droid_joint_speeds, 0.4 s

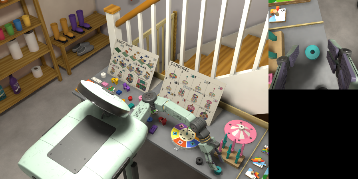R joints -14 89 81 121 87 59 -2, 471 -451 76, -17 -62 -77, -96 27 0, 60. Torso joints 571. Base. Camera -459 -635 1448, 59 45 -67, 56 -82 -6

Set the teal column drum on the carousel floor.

[0.00, -0.01, 0.01, -0.01, 0.01, -0.01, 0.01, 0.50, 0.000, 0.000, 0.000, 0.000]
